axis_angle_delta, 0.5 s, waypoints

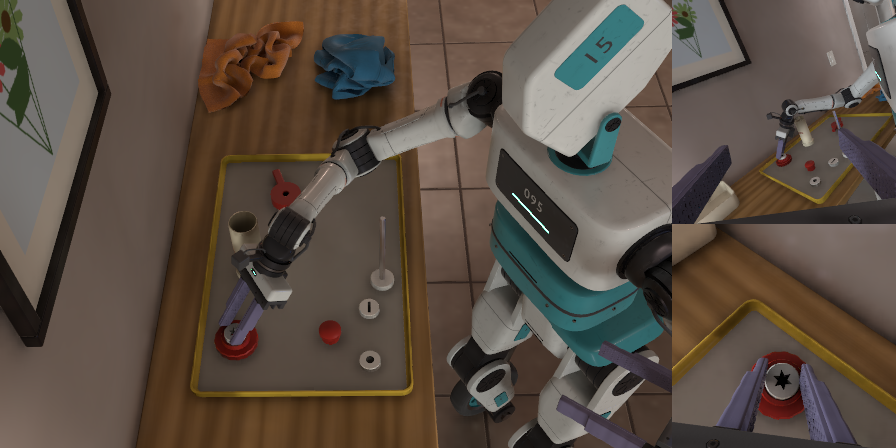R 638 -222 55, 56 2 -83, 3 -100 0, 39. L 274 297 356, 40 -92 -7, -90 -37 -25, 128. Base. Camera 825 652 1410, -28 -57 -77, -88 48 -4

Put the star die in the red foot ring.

right position: -0.1 0.0 1.0; rotation: -0.59 0.18 0.79 1.9; gripper: 5.8
left position: 3.0 -4.4 -2.4; rotation: 0.49 0.77 0.41 3.3; gripper: 10.6
base: 0.0 0.0 0.0
